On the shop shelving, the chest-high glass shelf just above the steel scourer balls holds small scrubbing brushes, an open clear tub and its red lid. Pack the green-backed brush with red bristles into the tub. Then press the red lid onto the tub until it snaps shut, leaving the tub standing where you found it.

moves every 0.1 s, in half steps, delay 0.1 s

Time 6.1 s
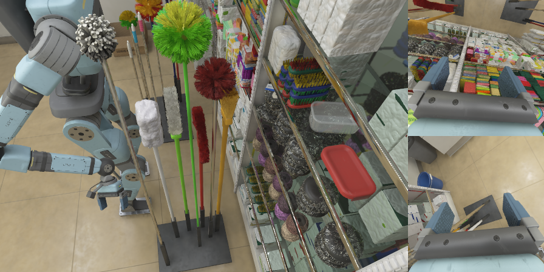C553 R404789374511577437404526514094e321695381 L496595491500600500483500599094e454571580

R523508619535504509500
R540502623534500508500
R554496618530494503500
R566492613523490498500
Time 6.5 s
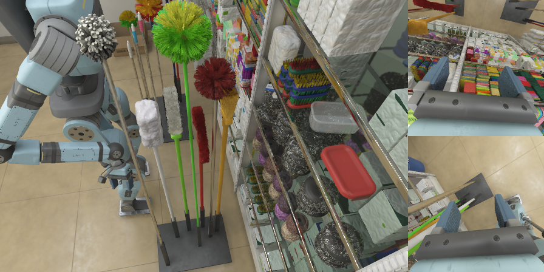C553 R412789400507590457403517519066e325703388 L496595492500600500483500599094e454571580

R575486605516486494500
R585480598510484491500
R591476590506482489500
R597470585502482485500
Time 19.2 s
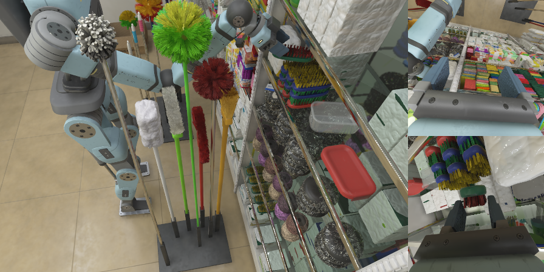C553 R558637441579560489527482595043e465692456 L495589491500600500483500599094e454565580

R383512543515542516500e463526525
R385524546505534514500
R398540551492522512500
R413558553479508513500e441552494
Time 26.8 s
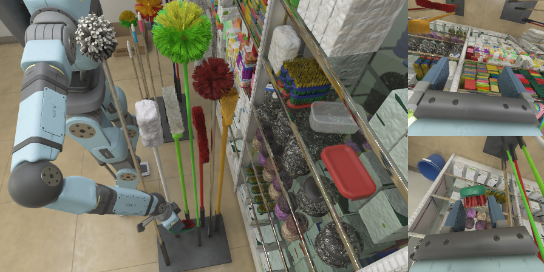C553 R478762343534594501448518584043e411635321 L495589491500600500483500599094e454565580

R569444478513518494500
R566440478515518492500
R568434477516518491500
R569428476518520490500
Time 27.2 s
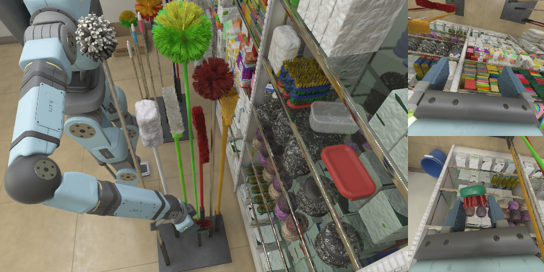C553 R493748339540592506461511591043e412629320 L495589491500600500483500599094e454565580

R573416470518524490500
R568410471516524488500e493472498 Le501500499
R560414474516524488500
R561406470516526485500
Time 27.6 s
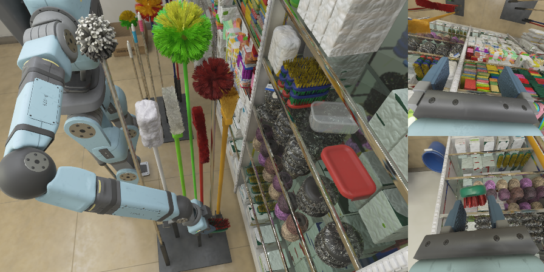C553 R507732333548587509477502597043e411623320 L495589491500600500483500599094e454565580

R554406468515524487500
R541420474512518489500e483482496
R535426477509516489500e480490496
R534424475509518489500e479488497
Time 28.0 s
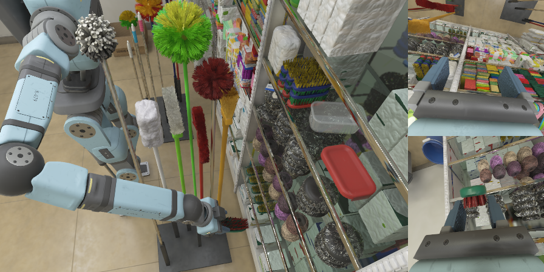C553 R517713327557582509492494600043e408619320 L495589491500600500483500599094e454565580

R528426475509518489500e482490498
R526426475508516491500e479492497
R523428474506514489500e479494497
R520430477506514489500e479496497
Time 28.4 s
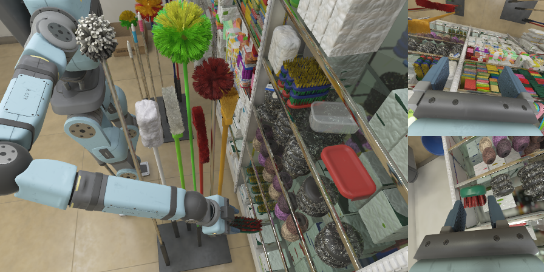C553 R523696321564576507504488599043e403617319 L495589491500600500483500599094e454565580

R517432477506514489500e480494499
R513436475505512490500e480494499
R508440476506512492500e480496499
R508442479506512492500e480500499
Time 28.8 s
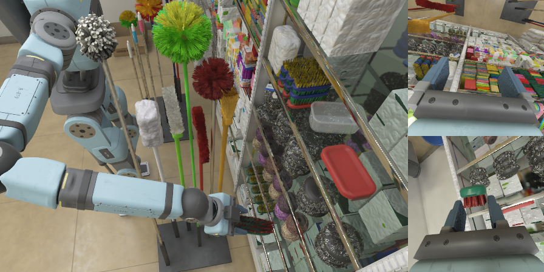C553 R526682316570571503513483598043e399616319 L495589491500600500483500599094e454565580

R507446481503510492500e483500499
R504450480502508493500e486500499
R502456482503508495500e486500499
R501462486503506495500e486504499
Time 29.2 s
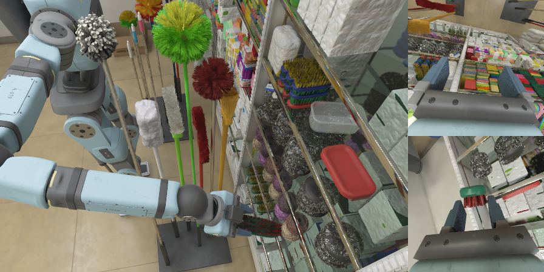C553 R527671311573568500519479596043e396616319 L495589491500600500483500599094e454565580

R499466487502506496500e486504499
R499472487502506496500
R499478490502504496500
R499484493
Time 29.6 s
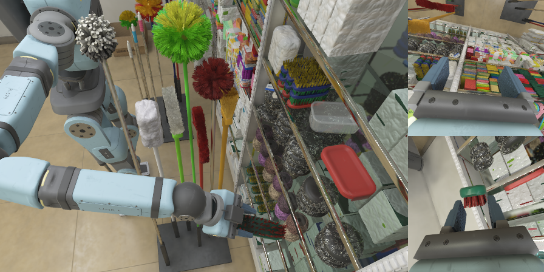C553 R527665309576565498522477595043e394617319 L495589491500600500483500599094e454565580

R500490497
R501496499
hold
hold
R530482540496498498500
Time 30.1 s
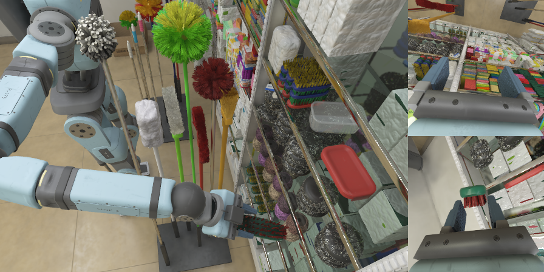C553 R527663308576565498522477595043e393617319 L495589491500600500483500599094e454565580

R561466580492494497500
R574462595490492498500
R574462592492490497500
R571464592492490497500
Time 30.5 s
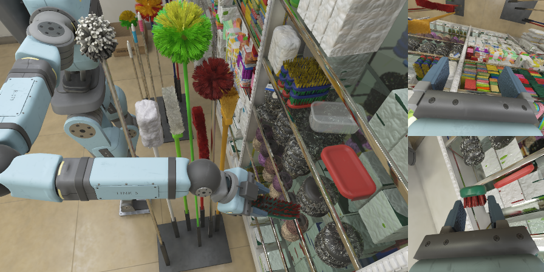C553 R539657324577564498517482597043e406621319 L495589491500600500483500599094e454565580

R566468589492490497500
R562474587493492495500
R562478587493492495500
R562482587492492497500
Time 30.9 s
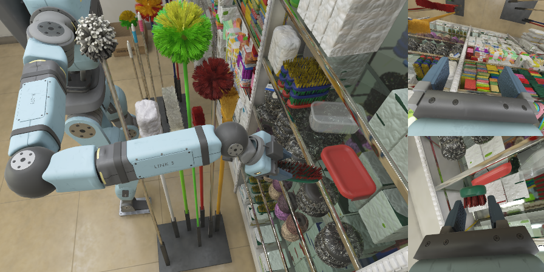C553 R554650344578562500510487599043e422627323 L495589491500600500483500599094e454565580

R557488585493492498500e574514525
R552494585495492497500
R548496581495492497500
R545502580495492497500
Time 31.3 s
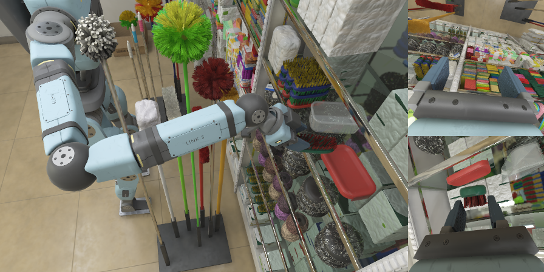C553 R566648363579561501504493600043e438630329 L496589491500600500483500599094e454565580

R546502582495494497500
R548502583495494497500
R548502581495492497500
R546502582495492497500
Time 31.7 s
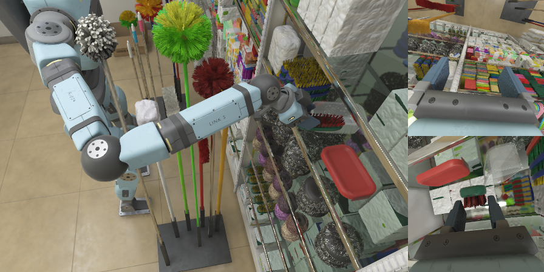C553 R577649381581559503499497600043e452634338 L495589491500600500483500599094e454565580

R544502576496494496500e553504541
R526502547497496497500
hold
hold
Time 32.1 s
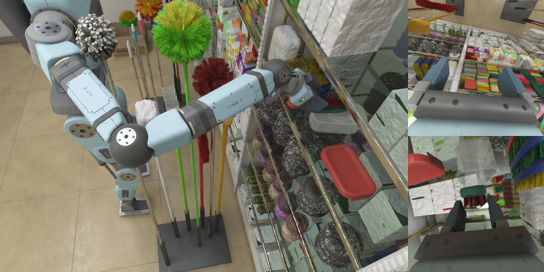C553 R585649394581558504495500600043e459634344 L496590492500600500483500599094e454565580

hold
hold
R501500501
R503500503
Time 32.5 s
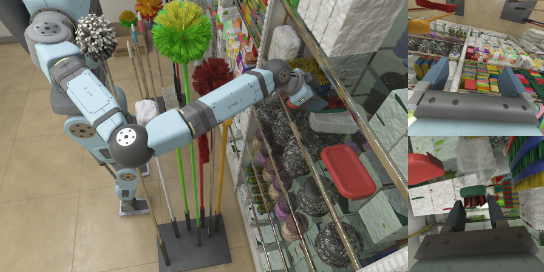C553 R584649393582558505494500600043e459634344 L495589491500600500483500599094e454565580

hold
hold
hold
R524506506499500496500
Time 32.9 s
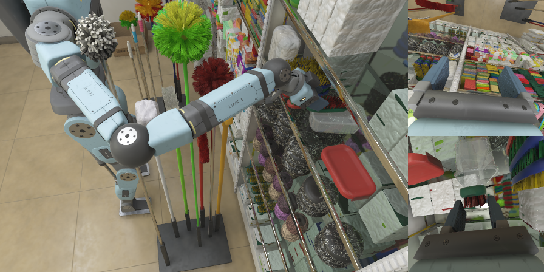C553 R584649394581558505495500600043e459634344 L495589491500600500483500599094e454565580

R546514510499502493500
R548524511500502492500
R536528508500502494500
R518530502500502497500
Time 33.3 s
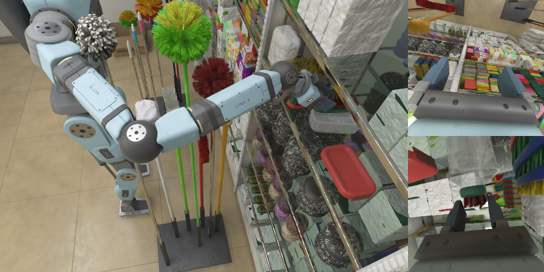C553 R593653395584554504495500600043e465637349 L496590491500600500483500599094e454565580

R503532500
R497532500
R497528500
R492522500
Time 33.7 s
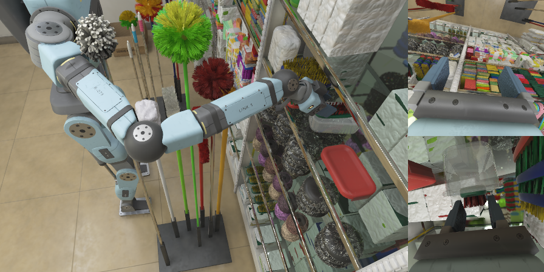C553 R594660396585553503496500600043e465640350 L495589491500600500483500599094e454565580

R484512501
R482504500500500503500
R484502501500500508500
R496504501499500514500
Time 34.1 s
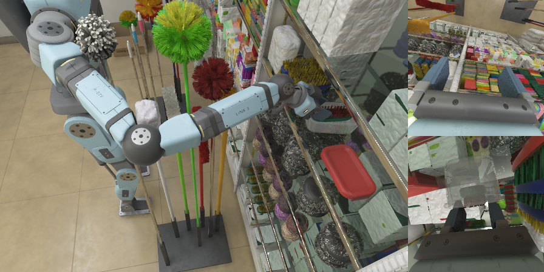C553 R591663396584555503496500600043e463640348 L495589491500600500483500599094e454565580

R508506500499500520500
R511504501
hold
hold
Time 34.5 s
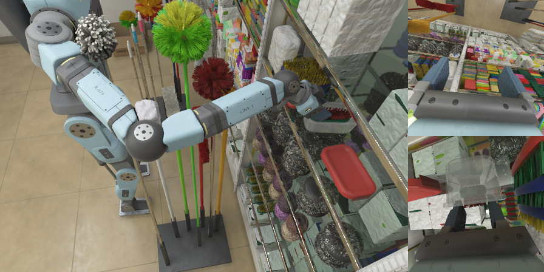C553 R592664396578563503496500600043e466639351 L496590491500600500483500599094e454565580

hold
hold
hold
R501500501500500500510
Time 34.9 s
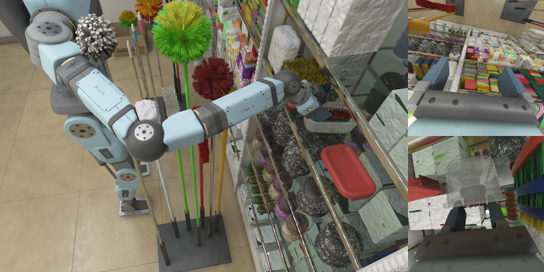C553 R592663396578563503496500600043e466639351 L495589491500600500483500599094e454565580

R500500500500500500504
hold
hold
hold
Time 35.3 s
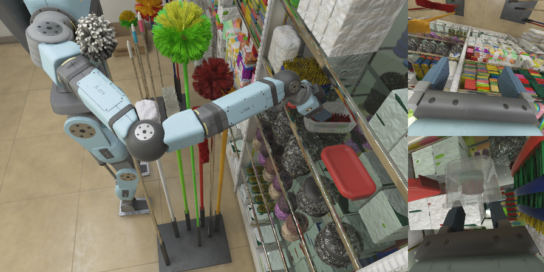C553 R592663396578563503496500600047e466639351 L495589491500600500483500599094e454565580

R500494500e501490499
R499488501
R489478502500500503500
R476474500500500506500
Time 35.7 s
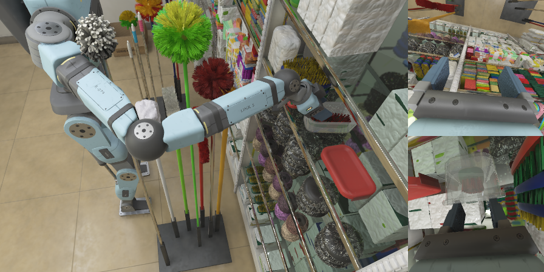C553 R592662396578563503496500600047e466638350 L496589491500600500483500599094e454565580

R468478483500502508500
R466490458501504510500
R470502433501508510500
R478512412501510510500
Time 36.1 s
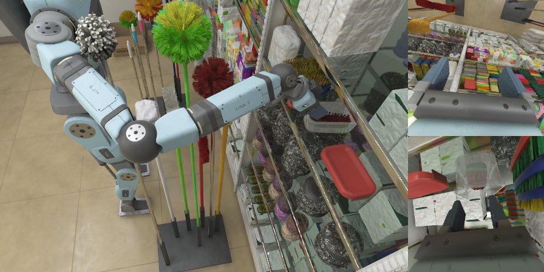C553 R585658390573568501499500600047e460635344 L495589492500600500483500599094e454565580

R481516404501512510500
R483516400500512508500e469490474
R482516398500512508500e470488476
R482514401501512507500
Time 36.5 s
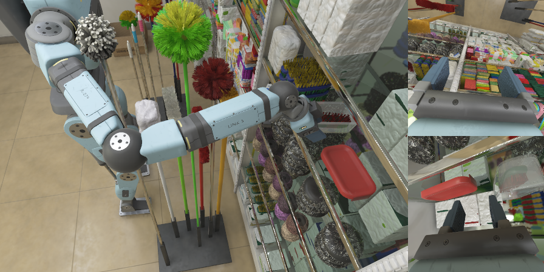C553 R581661368568573495507500600047e453634339 L495589491500600500483500599094e454565580

R487510437500508506500
R496504477
R501502499
hold
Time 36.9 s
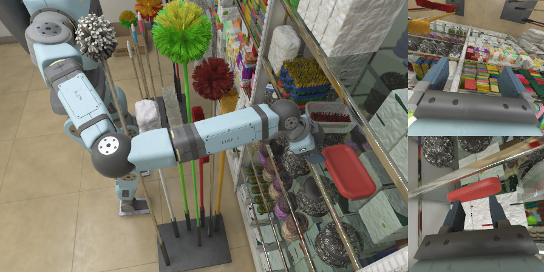C553 R578663357566575492512500599047e451634337 L495589491500600500483500599094e454565580

R501500501500498500540
R510502491500488494540
R525506480498476489540
R533510474498470486540
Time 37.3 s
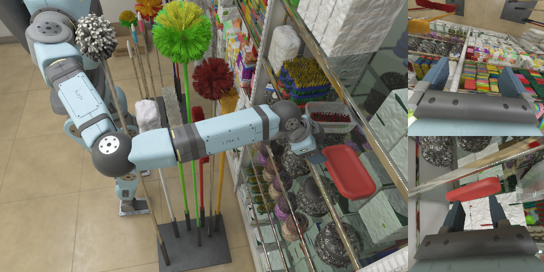C553 R580663356568573496506500600060e451634337 L495589492500600500483500599094e454565580

R536508474499468484519
R534508475499466484500
R534506478498466483500
R534508478500470482500
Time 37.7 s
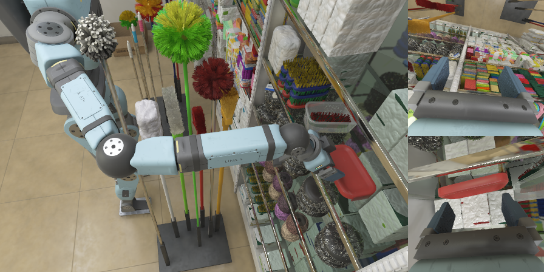C553 R588665350575565514481502598090e454638340 L495589491500600500483500599094e454565580

R535508482502474482500
R540512494504480480500
R545516505505486479500
R535518509505494482500
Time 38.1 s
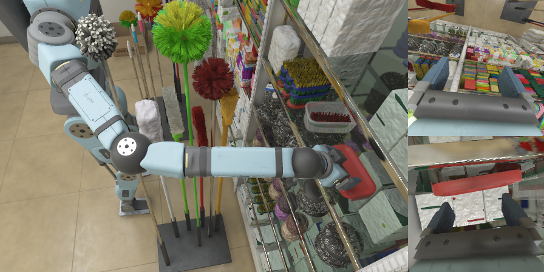C553 R596667348580553529464504593090e461645347 L495589491500600500483500599094e454565580

R521518508503500489500
R507514505502506493500
R496512501502512496500e485498486
R483508499500522500500
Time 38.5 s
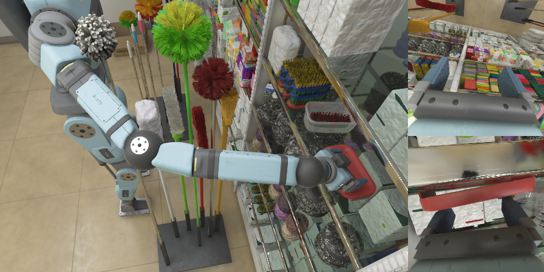C553 R600671349584545529466504594090e461648348 L495589491500600500483500599094e454565580

R476508500500530503500
R474508501501532501500
R474510504501532501500e469480471
R476508506499532501500
